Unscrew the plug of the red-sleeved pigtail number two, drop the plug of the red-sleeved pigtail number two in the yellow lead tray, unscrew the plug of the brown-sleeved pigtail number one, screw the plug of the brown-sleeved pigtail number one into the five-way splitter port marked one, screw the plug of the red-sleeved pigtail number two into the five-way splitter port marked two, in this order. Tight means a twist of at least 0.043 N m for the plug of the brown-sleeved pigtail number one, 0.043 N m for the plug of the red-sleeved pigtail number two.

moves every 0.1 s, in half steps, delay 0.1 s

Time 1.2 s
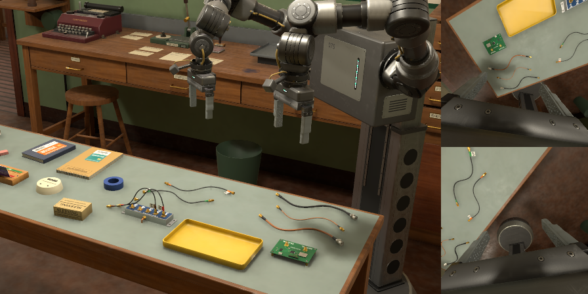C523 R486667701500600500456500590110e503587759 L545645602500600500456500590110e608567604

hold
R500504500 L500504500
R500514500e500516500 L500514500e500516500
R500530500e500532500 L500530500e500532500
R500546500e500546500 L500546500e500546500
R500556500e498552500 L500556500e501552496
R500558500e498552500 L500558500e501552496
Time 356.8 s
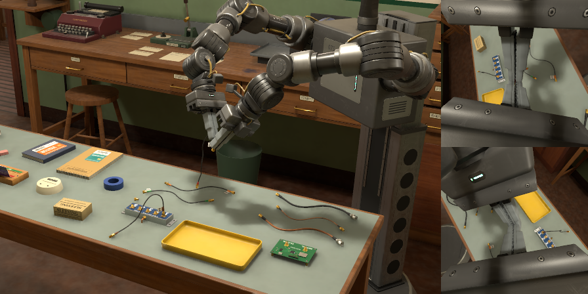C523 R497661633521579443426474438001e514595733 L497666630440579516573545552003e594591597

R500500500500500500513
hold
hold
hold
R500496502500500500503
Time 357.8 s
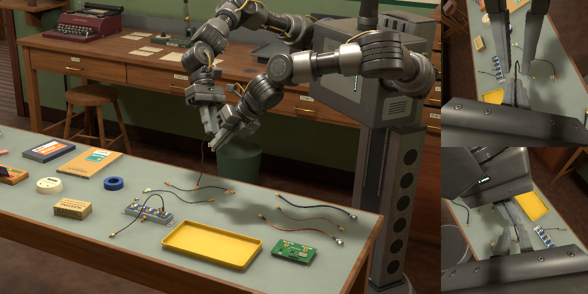C523 R496656637521579442426474438022e513591738 L497666630440579516573545552003e594591597

R491484551494510491500 L490498500506490501500
R494488560490514488500 L485500501507486504500
R492494566488516487504 L485500501507484504500
R494496568489516485500 L485500501507484504500
R493496570489516485500 L484498499508484502500
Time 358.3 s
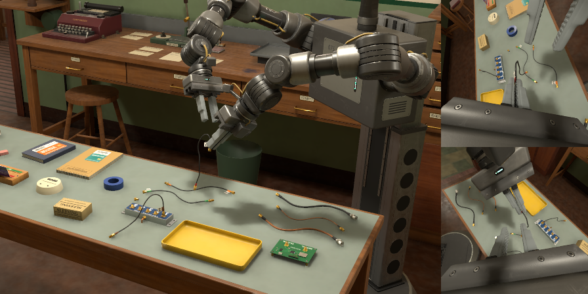C523 R494654649520573435418476448026e506588752 L494666630438577514567543560003e593592597

R494496568489516485500 L484500499510484502500
R494496568491516486505 L484500501509482504500
R494496568491516486500 L482500500509480504500
R494496568489518485500 L482500500509478504500
R494496568489518485500 L480498500511478504500
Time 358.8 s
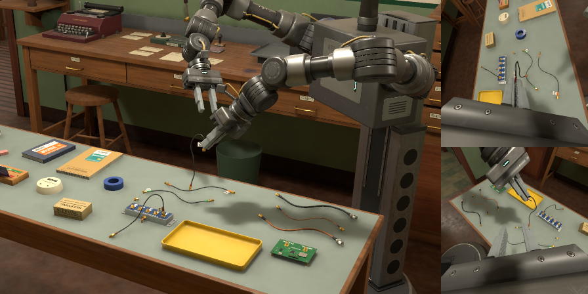C523 R493653668518563425408483464031e498590780 L490666629433574510554539574003e590595598

R492496570489516485504 L478498499511478504500
R492494568489516485500 L476498497514476503500
R492496568489516485500e500520588 L478500497514474503500
R494496568489516485500e505518585 L476500499513474505500
R493496570489516485505e509520586 L476500499513474505500
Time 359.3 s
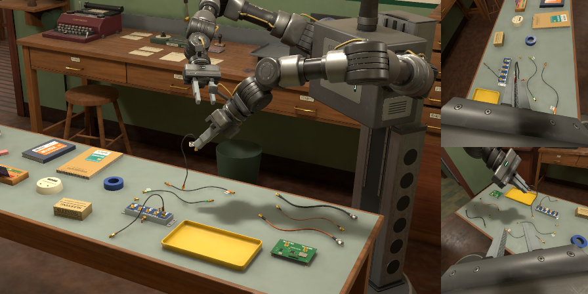C523 R491652683515555418403491477035e496595798 L485666629430572504538532587003e587597600

R493494570489516485500 L474500499515472505500
R493496564491516486500 L474498499515470505500e478504518
R495498542494510491500 L474498499515470505500e476504519
R498500518 L476500499513472505500e476506519
L474502497515472505500e476508519
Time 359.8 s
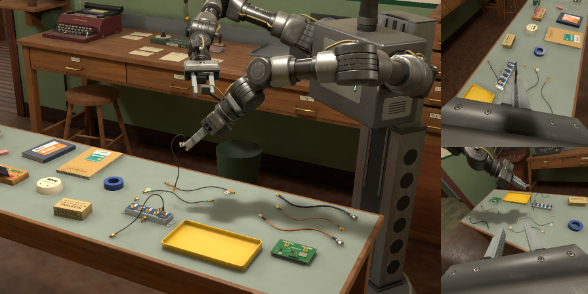C523 R489651697510547412401500489040e499600816 L478665629427568496515522596003e582599603

R501500496500500500500 L474502497515472505500e476510519
R500500498 L474500497515472505500e475508521
L476498499513472505500e475510521
L476498497511472504500
L475500493511474504500
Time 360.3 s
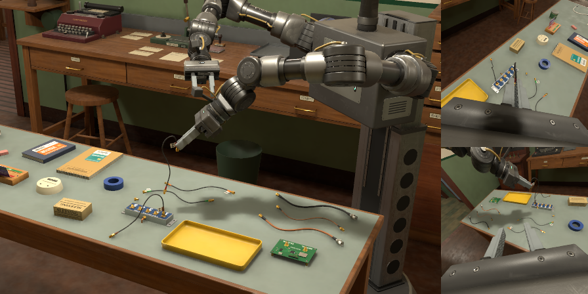C523 R489651697510547412401500489040e499600817 L472666628427567487491510599003e576601608

L470502488509476506500
L467502481507476506500
L465502480505476505500
L464502476503476507500
L463502474501478506500
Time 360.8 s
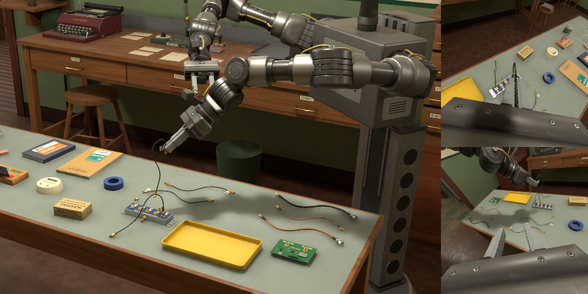C523 R489651697510547412401500489040e499600817 L464666624428565476470502595003e570605614

L463504472501480506500e472512537
L463502470499482506500
L463500470498482508500
L463502470497482505500
L463502470497482505500
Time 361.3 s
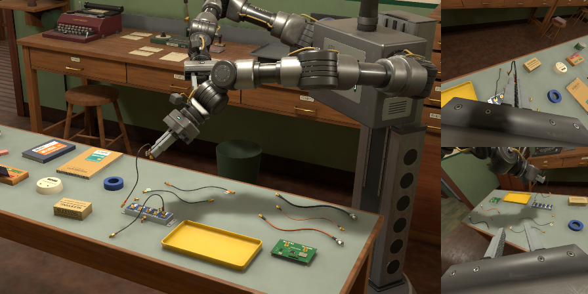C523 R489651697510547412401500489040e499600817 L455667617429561464455500589003e563609623

L465502470497484505500
L469502473497486505500
L481500482
L493500492500496502500
hold
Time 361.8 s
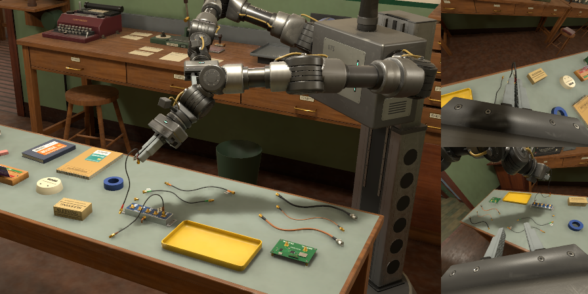C523 R489651697510547412401500489040e499600817 L448667611432558455445500584003e556615633

hold
L500498502
hold
hold
hold
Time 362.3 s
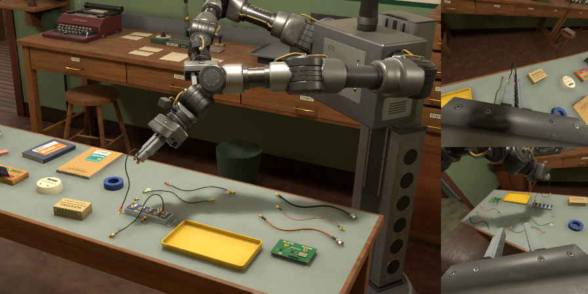C523 R489651697510547412401500489040e499600817 L448667611432558455445500584003e556615633

hold
hold
R500504500 L500504498
R500516500e500518500 L500518498e500516502
R500536500e500536500 L500536500e500534502
R500552500e500550500 L500552500e500548500
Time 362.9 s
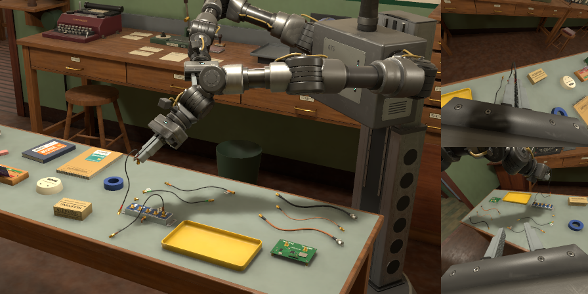C523 R489652697510547412401500489040e499601817 L448669611432558455445500584003e556616633

R498556500e498552500 L500556500e500554500
R500556500e498554500 L500556500e500554498
R502548500e500548500 L502546500e500548500
R502532500e502538502 L500532500e502538502
hold
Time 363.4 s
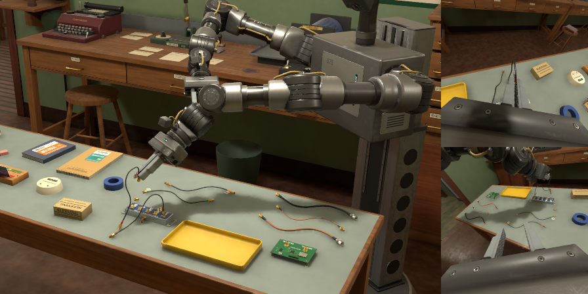C523 R489666697510547412401500489040e499615817 L448682611432558455445500584003e556630633

L500502500
hold
hold
hold
hold
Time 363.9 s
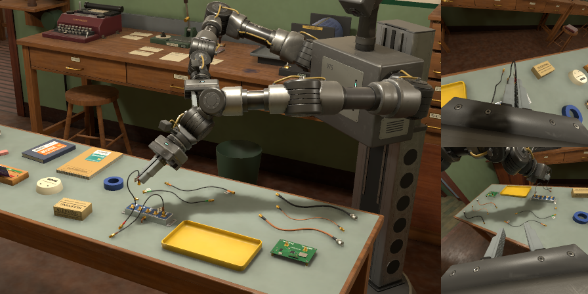C523 R489667697510547412401500489040e499616817 L448683611432558455445500584003e556631633

hold
hold
hold
hold
hold
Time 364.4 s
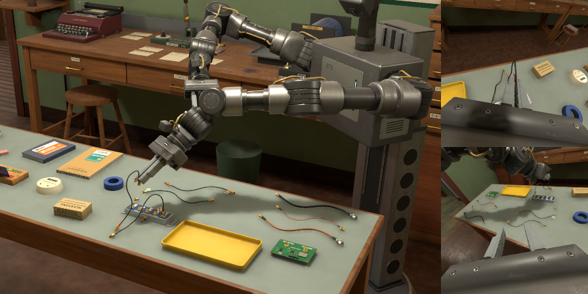C523 R489667697510547412401500489040e499616817 L448683611432558455445500584003e556631633

hold
hold
hold
hold
Le504518489
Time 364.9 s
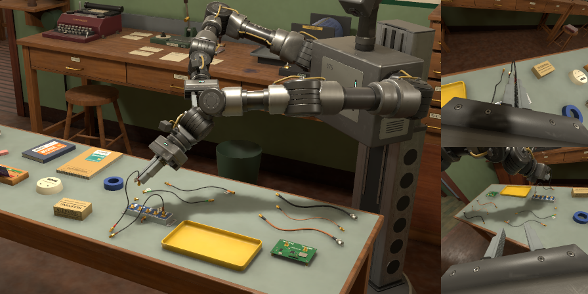C523 R489667697510547412401500489040e499616817 L448683611432558455445500584003e556631633

Le508534479
Le505542477
Le506542479
L500500500e506546481
Le506546483
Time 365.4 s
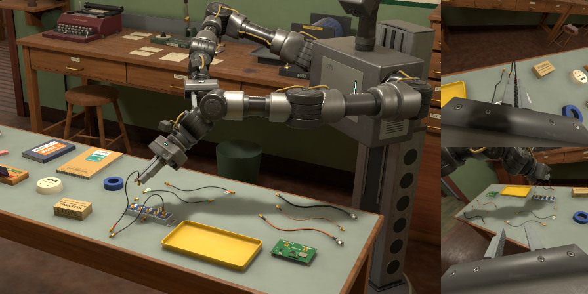C523 R489667697510547412401500489040e499616817 L448684611432558455445500584003e557640629

Le507544487
Le507548487
L500498500e506550489
Le508556493
R500500500 Le507554497
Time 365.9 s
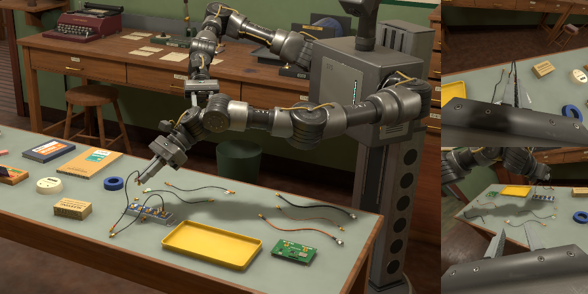C523 R489667697510547412401500489040e499616817 L448684611432558456445500584003e559649627

Le508558502
Le507554506
Le506552509
L500500500e505550513
Le503540515
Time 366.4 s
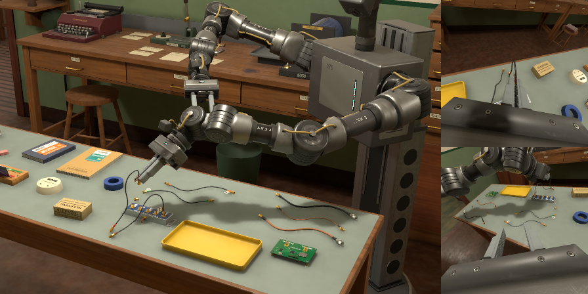C523 R489667697510547412401500489040e499616817 L448683611432559456445500584003e560662628

hold
L500500500
hold
hold
hold
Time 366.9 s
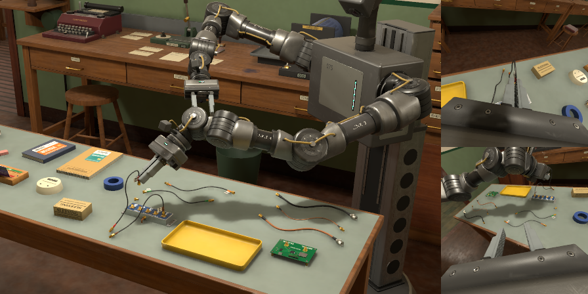C523 R489667697510547412401500489040e499616817 L448684611432558455445500584003e560667630

L506508501
L512516502
L516526501
L516530499500502502500
L520534500
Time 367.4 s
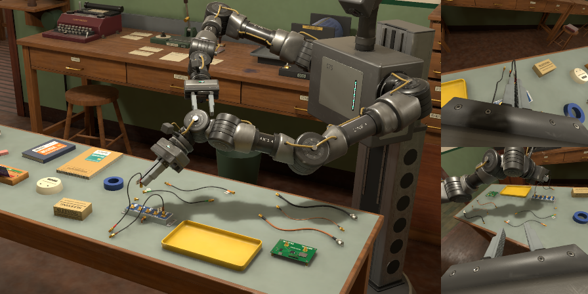C523 R489667697510547412401500489040e499616817 L450686611432558455445500584003e562670628

L522536503
L522538505500502500500
L520540502
L518534504500502500500
L516530503
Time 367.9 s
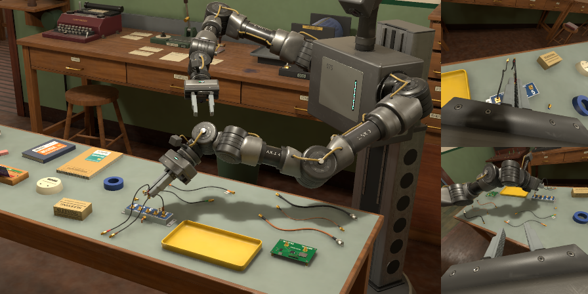C523 R489667697510547412401500489040e499616817 L455696612431558456447500585003e568680625

L514524503500502500500
L512522502
L510518502
L508516502
L506510501
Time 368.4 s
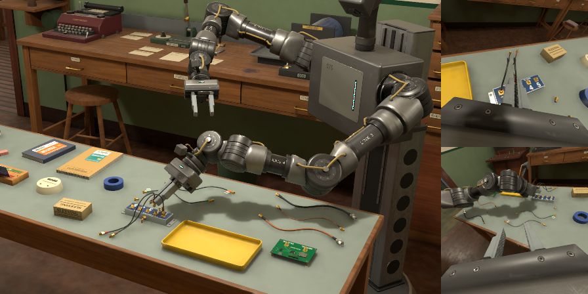C523 R489667697510547412401500489040e499616817 L458701612430558457448500585003e571683623

hold
hold
hold
L498502500
L498504498
L498506498
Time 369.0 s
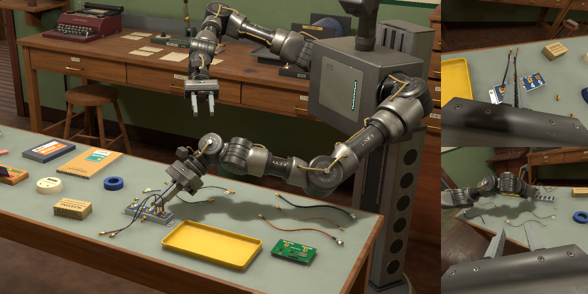C523 R489667697510547412401500489040e499616817 L459703613430558457448500585003e571684623

L500506498
hold
hold
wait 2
L502502500
L502504502
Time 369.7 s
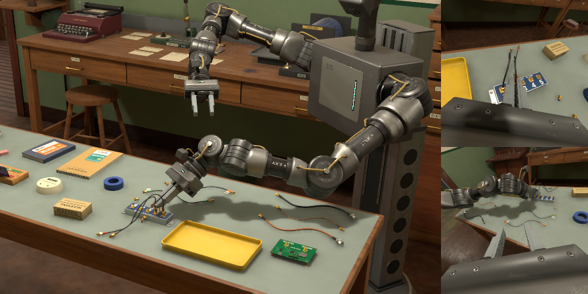C523 R489667697510547412401500489040e499616817 L458704612430558457448500585003e572684623

L500504500
L500504500
L500504500
hold
hold
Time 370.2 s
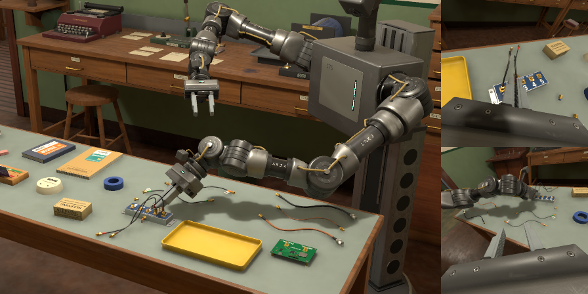C523 R489667697510547412401500489040e499616817 L459705612430557457447500585003e572685623

hold
hold
L500500500500500500510
L500500500500502500509
hold
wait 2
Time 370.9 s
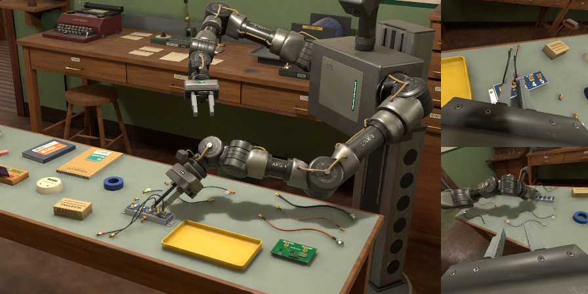C523 R489667697510547412401500489040e499616817 L459705612430557457448500586012e572685623

L498502500
L495506497
L493508496
L493506496
L495504497
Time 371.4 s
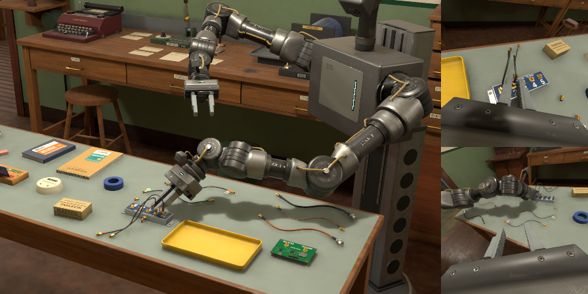C523 R489667697510547412401500489040e499616817 L457706612430557458448500586012e571684623

hold
hold
hold
L500500498503500496500
L500500498503500495488
L500500500
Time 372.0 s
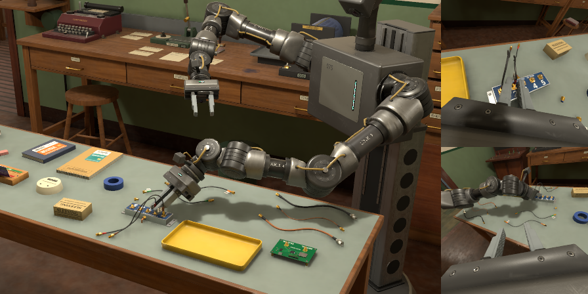C523 R489667697510547412401500489040e499616817 L457706611431559458448500586012e571684624

hold
hold
L500500500500498500500
L500500500500486500500
L500502498500472500500
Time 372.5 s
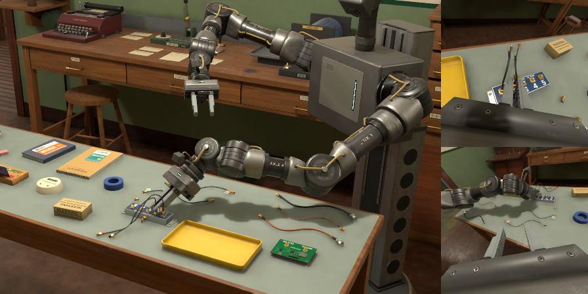C523 R489667697510547412401500489040e499616817 L457706611432560458447500585007e570684624

L500502498502462500500
L500502498502458500500
L500502498502458500500
L502504500502458500500
L500504500502458500500
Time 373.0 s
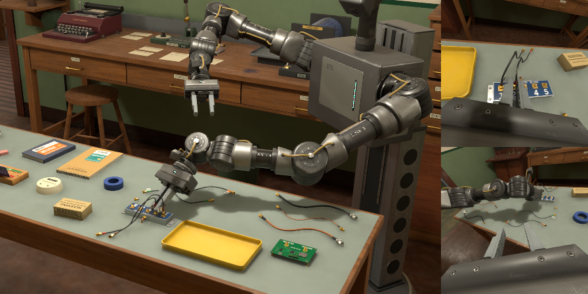C523 R489667697510547412401500489040e499616817 L457706611451560437421500562008e561677635

L502504500502462500500
L500504500502480500500
L500504502500502500500
L500504502500524500500
L500504502500538500500
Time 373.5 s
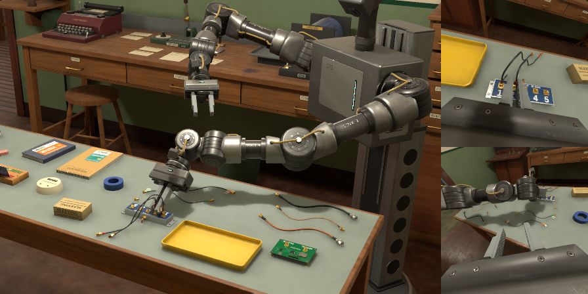C523 R489667697510547412401500489040e499616817 L457706611457560432415500553008e558674640

L500504502500542500500
L500504502500544500500e539532443
L500504502498544498500
L499504504498544498500
L499504504498542500500
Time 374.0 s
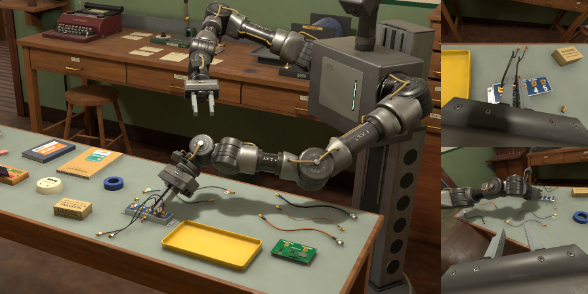C523 R489667697510547412401500489040e499616817 L457706611438560449437499577008e566681628

L499504504500540500500
L500502502500526500500
L502504502498512498500
hold
hold
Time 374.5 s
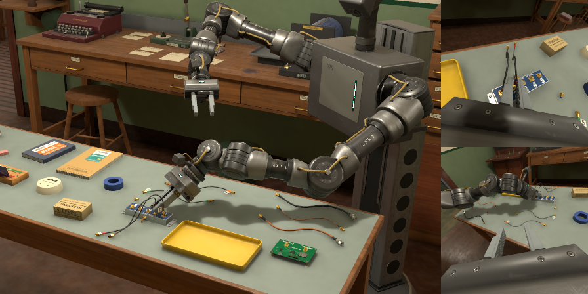C523 R489667697510547412401500489040e499616817 L457706611428559464455500589008e572684623

hold
hold
hold
L502500500
L502498500
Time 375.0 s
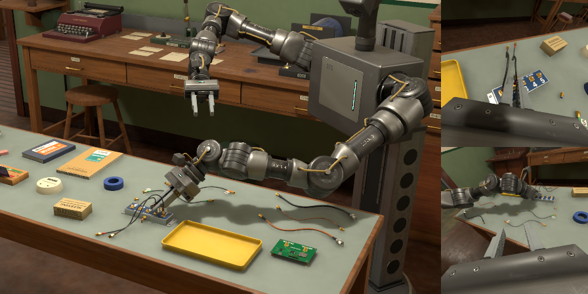C523 R489667697510547412401500489040e499616817 L457706611428559464455500589008e572684623

L502496500
L502494500500500500500
hold
hold
hold
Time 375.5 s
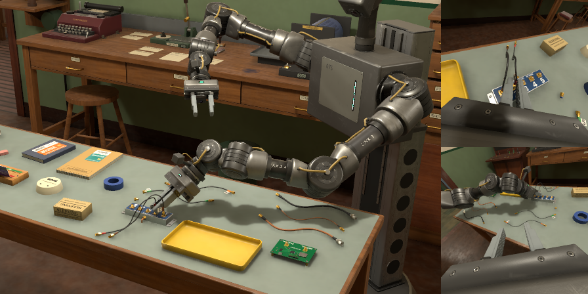C523 R489667697510547412401500489040e499616817 L457706611428560464455500590008e571684623

L502496500500496500500
L502498500500492500510
L502500500500486500505
L502500500500482502500
L502500500500474500500
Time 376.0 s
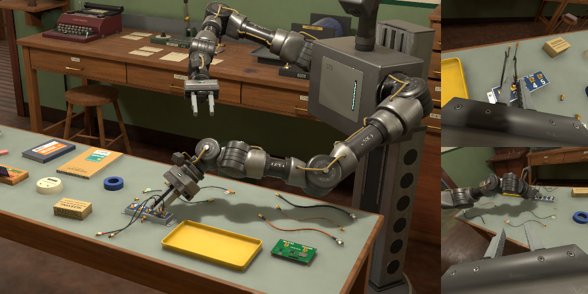C523 R489667697510547412401500489040e499616817 L457706611431560459448500586013e570684625

L502500498500470500500
L502500500500478500500
hold
hold
hold
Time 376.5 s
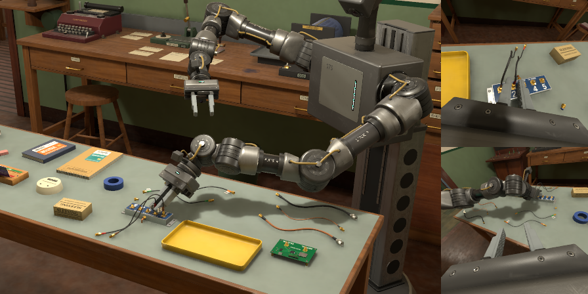C523 R489667697510547412401500489040e499616817 L457706611438560449437500577013e567682628

L500500498
hold
L498502498
hold
hold
hold
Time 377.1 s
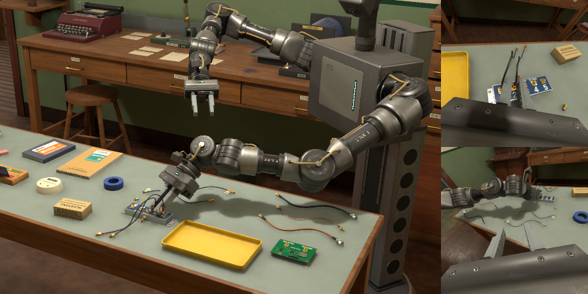C523 R489667697510547412401500489040e499616817 L457707611438560449437500577013e567682628

L502500500500488498500
L502500500503476496500
L500500500502462498500
L500500500502454498500
L502498500500454500500
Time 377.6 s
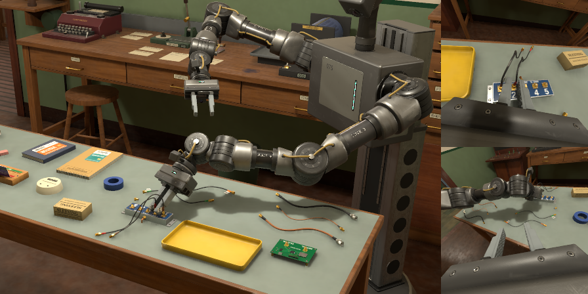C523 R489667697510547412401500489040e499616817 L457707611451562438421499562013e561677636

L504498501500464500487
L504498501498480500500
L502498500500494500500
L500498502500508500500
L498498502500520500500
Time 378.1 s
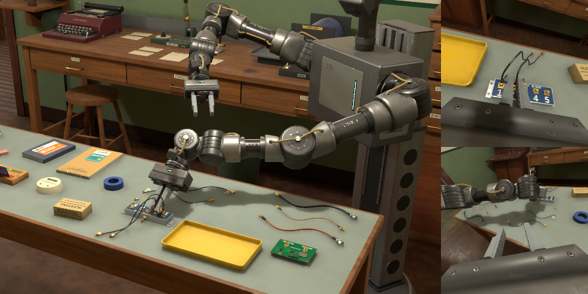C523 R489667697510547412401500489040e499616817 L457707611462562431413500549007e556671644

L498498502500532500500
L498498502500544502500
L498498502498550502500
L498498502498550502500e542532445
L498498502498540500500
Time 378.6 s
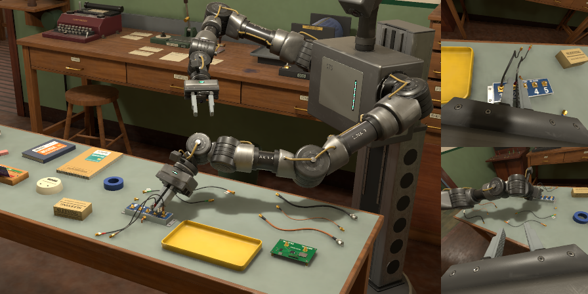C523 R489667697510547412401500489040e499616817 L457707611442561447432499574007e564680632

L500498502498530500510
L500498502498516500505
L500498500500504502500
L500498500500490502500
L500500498500480500500
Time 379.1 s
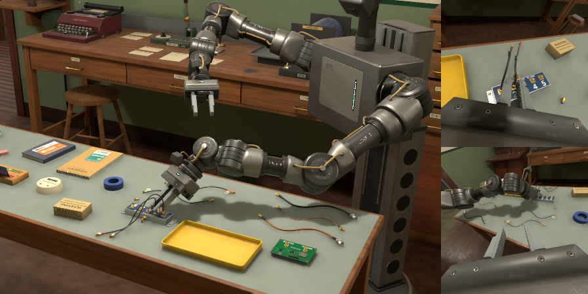C523 R489667697510547412401500489040e499616817 L457706611433561457446499584012e569683626

L500500498500468500500
L502502498500458500500
L502500498500452500500
L502500500500450500500
L502496498500458500500
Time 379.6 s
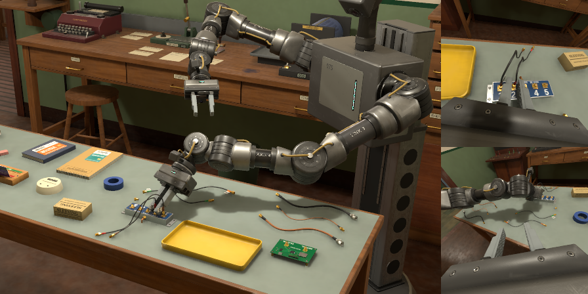C523 R489667697510547412401500489040e499616817 L457707611450561439423499563012e563679634

L504498501500468500488
hold
L500500502
L500500502500508500500
L500500502500520500500
